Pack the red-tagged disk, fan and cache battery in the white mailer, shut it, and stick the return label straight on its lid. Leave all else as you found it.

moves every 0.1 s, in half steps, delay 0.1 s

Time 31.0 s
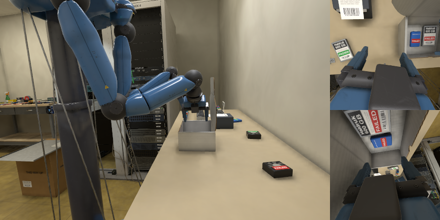C509 R533543462513583555401505515084e453520406 L532541512539591485463500407094e439522503

R478430414491482471500
R482432412491480468500
R497438407487476467500
R512446401482472466500
R530458399478470465500
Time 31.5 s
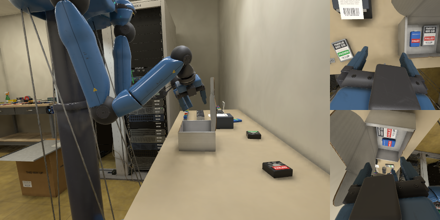C509 R530524438527582550406535494084e449521401 L532541512539591485463500407094e439522503

R543472402475468465500
R557488411471466469500
R564506418469466472500
R569522428466464475500
R571536437465462480500
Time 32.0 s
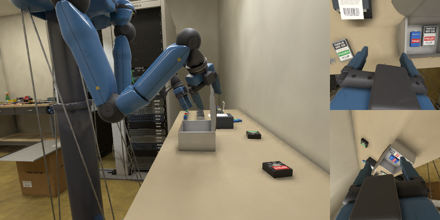C509 R544521414537584540428553456084e459518396 L532541512539591485463500407094e439522503

R570548445464462484500
R569556449462462485500
R566562452462460488500
R562564456463460491500
R560566457463458491500
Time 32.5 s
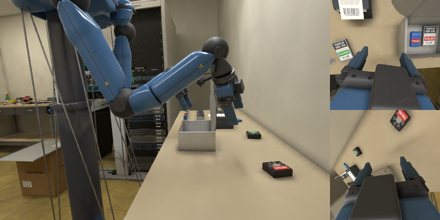C509 R563535399537590525459540418084e469514394 L532541512539591485463500407094e439522503

R558566458464458492500
R558560455465458491500
R557556454465460491500
R554558454467462489500
R551560460472466489500
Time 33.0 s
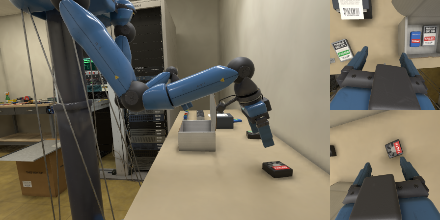C509 R578552387537592509497511401084e479508392 L532541512539591485463500407094e439522503

R537558476483480493500
R519552493
R507532501
hold
hold
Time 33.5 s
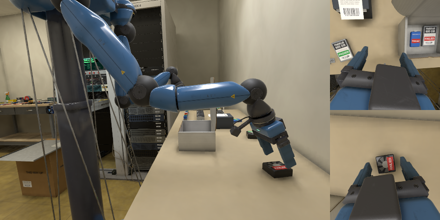C509 R585564383540591504510501400084e482506392 L532541512539591485463500407094e439522503

hold
R499518499
R499534499500502500500
R501540501
R506536502
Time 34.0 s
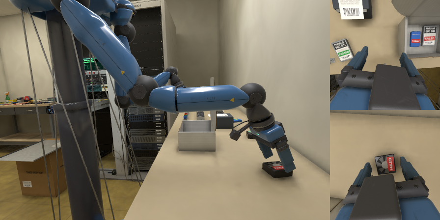C509 R585569383540591504509501400084e483506392 L532541512539591485463500407094e439522503

R504522501
hold
hold
hold
R499500499500500500460
R499500499500500500460
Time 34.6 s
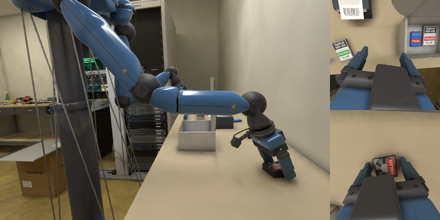C509 R586573383540591504509500400084e484505392 L532541512539591485463500407094e439522503

R500500500500502500460
hold
hold
R500500500500498500460
R500500500500498500460
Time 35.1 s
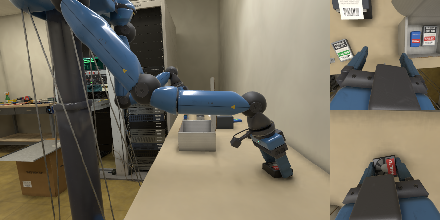C509 R586573383541591504508500400059e484505392 L532541512539591485463500407094e439522503

R499500499500500500490
R497496500500500500490
R494476500500500500490
R489454501
R467442511497492500500
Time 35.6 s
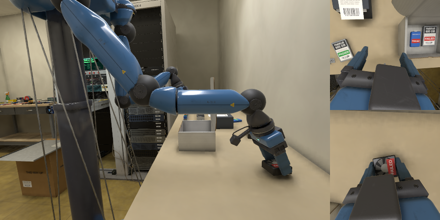C509 R585568383541591504508500400059e482506392 L532541512539591485463500407094e439522503

R445438523497480500500
R428440530497466500500
R417446531497454500500
R407454530497450500500
R401460533497452500500
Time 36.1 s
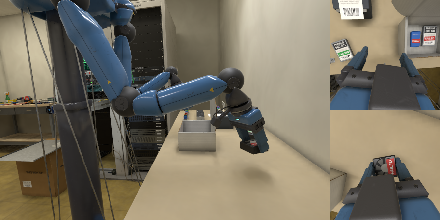C509 R564553390538591514540497409059e465516394 L532541512539591485463500407094e439522503

R401470543497454500500
R403480556499456501500
R407486570499458501500
R414488579500458503500
R425492588501458501500
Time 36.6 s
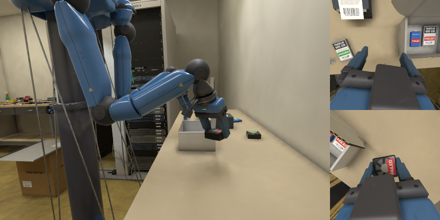C509 R539547406530592526573495432059e447521398 L532541512539591485463500407094e439522503

R437494599503456503500
R459496607503456503500
R480498613503456503500
R500500615504458504500
R513498610504462504500
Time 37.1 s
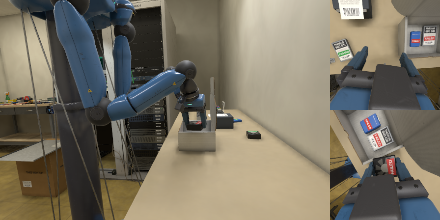C509 R529546435515592537594498466059e447521402 L532541512539591485463500407094e439522503

R517498590503470503500
R514498566501478501500
R505498537503488500500
R501498511503496500500
hold
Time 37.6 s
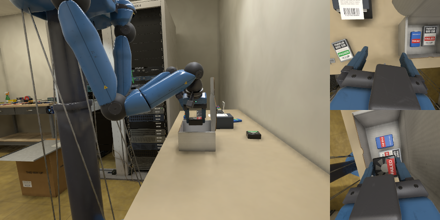C509 R531546450507591540599500483059e455519406 L532541512539591485463500407094e439522503

hold
R503520503
R506542508
R508560509
R508568509
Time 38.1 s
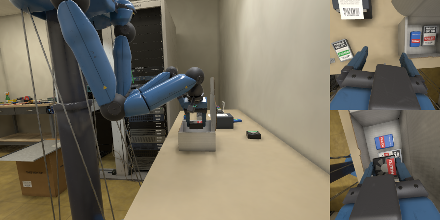C509 R533554451507591540599500483059e454519406 L532541512539591485463500407094e439522503

R506562508
R507550507
R506540505
R503532505500500500512
R500518503
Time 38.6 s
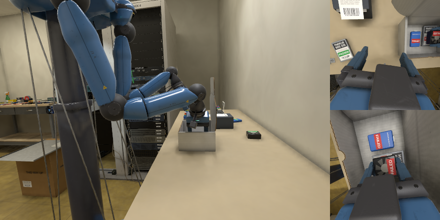C509 R534568453507591540599500483059e454519406 L532541512539591485463500407094e439522503

hold
hold
hold
hold
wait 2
R497474497 L496500483
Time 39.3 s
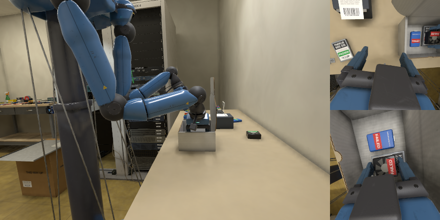C509 R534569453507591540599500483071e454519406 L532541512539591485463500407094e439522503

R495444493 L494498465
R491418486 L489498443
R486406480500504500523 L487498430
R480422456500520500500 L488498438
R474448429500538500500 L490498457499500499500
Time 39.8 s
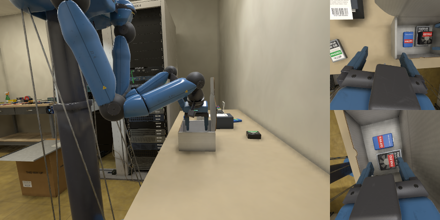C509 R532550449509591540598500479071e452520405 L530541499539591485463500407094e434521505

R469472414500550500500 L496498478
R469486406500554500500 L498500493
R468492403500556500500
R468494403500556500500 L500500500
R468494403500556500500
